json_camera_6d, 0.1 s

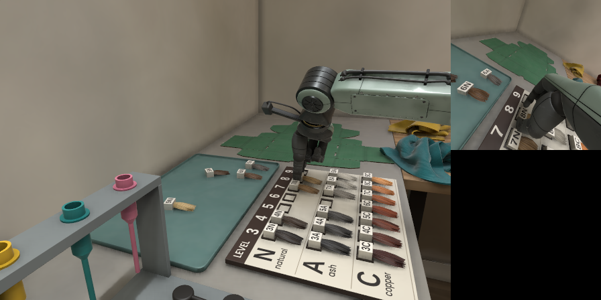R 189 54 793, -10 92 38, 42 -31 85, 18, tips 19 30 148, 20 82 150, 8 52 82, -14 49 73. Base. Camera 1149, -3 -95 -32
{"arm": {"position": [0.189, 0.054, 0.793], "rotation": [-0.903, -0.243, 0.354, 0.418, -0.308, 0.855], "gripper": 0.018, "thumb": [0.019, 0.030, 0.148], "index": [0.020, 0.082, 0.150], "middle": [0.008, 0.052, 0.082], "ring": [-0.014, 0.049, 0.073]}, "base": [0.000, 0.000, 0.000]}

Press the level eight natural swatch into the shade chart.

{"arm": {"position": [0.187, 0.042, 0.781], "rotation": [-0.901, -0.242, 0.359, 0.419, -0.279, 0.864], "gripper": 0.018, "thumb": [0.019, 0.029, 0.148], "index": [0.020, 0.081, 0.150], "middle": [0.008, 0.052, 0.086], "ring": [-0.014, 0.048, 0.077]}, "base": [0.000, 0.000, 0.000]}
